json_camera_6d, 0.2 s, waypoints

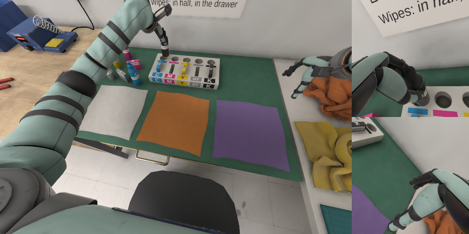R 366 -107 373, 5 46 89, 17 -88 45, 81, tips 13 -8 104, 18 86 105, 3 86 106. L -55 -350 532, 44 29 85, 33 83 -45, 28, tips 12 -16 104, 18 -57 105, 4 -58 105. Base. Head 10 48. Camera 1240, -4 -46 -89
{"right": {"position": [0.366, -0.107, 0.373], "rotation": [-0.985, -0.126, 0.119, 0.167, -0.878, 0.448], "gripper": 0.081, "thumb": [0.013, -0.008, 0.104], "index": [0.018, 0.086, 0.105], "middle": [0.003, 0.086, 0.106]}, "left": {"position": [-0.055, -0.350, 0.532], "rotation": [0.837, -0.476, -0.268, 0.330, 0.831, -0.447], "gripper": 0.028, "thumb": [0.012, -0.016, 0.104], "index": [0.018, -0.057, 0.105], "middle": [0.004, -0.058, 0.105]}, "base": [0.000, 0.000, 0.000], "head": [0.174, 0.839]}

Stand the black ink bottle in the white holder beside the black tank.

{"right": {"position": [0.367, -0.106, 0.373], "rotation": [-0.985, -0.126, 0.120, 0.167, -0.878, 0.448], "gripper": 0.080, "thumb": [0.013, -0.008, 0.104], "index": [0.018, 0.086, 0.106], "middle": [0.003, 0.086, 0.105]}, "left": {"position": [-0.018, -0.344, 0.527], "rotation": [0.851, -0.433, -0.298, 0.272, 0.847, -0.456], "gripper": 0.013, "thumb": [0.014, -0.036, 0.099], "index": [0.018, -0.045, 0.101], "middle": [0.004, -0.052, 0.103]}, "base": [0.000, 0.000, 0.000], "head": [0.174, 0.840]}
